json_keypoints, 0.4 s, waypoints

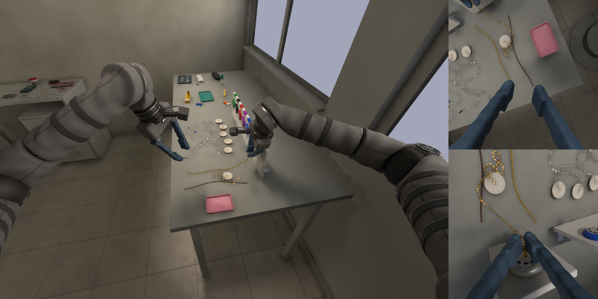R 645 -143 934, 37 6 -93, 91 15 38, 4. L 542 111 1046, 16 -28 -95, -87 41 -27, 30. Camera 104 -5 1434, 75 -4 -66, -5 -100 0
{"right": {"points": [600.3, -150.0, 1045.4, 633.9, -144.9, 929.6, 656.1, -141.3, 938.8]}, "left": {"points": [522.4, 145.5, 1159.0, 520.1, 121.8, 1038.8, 563.5, 101.1, 1052.4]}}

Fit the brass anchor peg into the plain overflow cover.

{"right": {"points": [600.1, -153.9, 1045.4, 635.6, -148.6, 930.4, 653.9, -145.7, 938.0]}, "left": {"points": [524.0, 144.7, 1160.3, 520.9, 121.8, 1039.9, 564.4, 101.1, 1053.2]}}
